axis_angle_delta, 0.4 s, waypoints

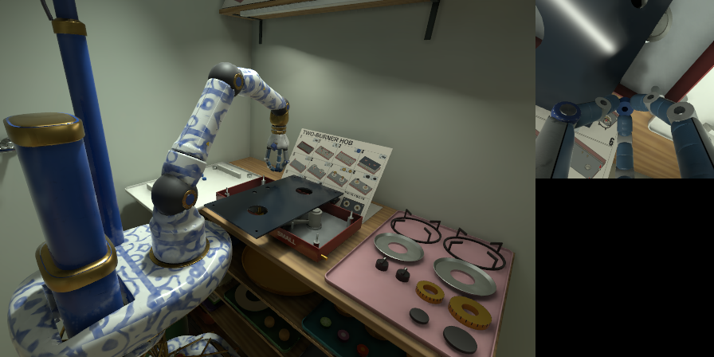R 571 109 136, 1 -1 -100, -3 100 -1, 15, tips 0 -15 146, 14 8 146, -13 8 146. Base. Camera -229 -592 527, 67 63 -38, 70 -72 4

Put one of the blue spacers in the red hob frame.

position: 0.3 -12.2 0.0; rotation: 0.00 0.01 -1.00 24.7; gripper: 0.0; thumb: 0.0 0.4 -0.2; index: -0.6 -0.3 -0.3; middle: 0.6 -0.4 -0.3
base: 0.0 0.0 0.0
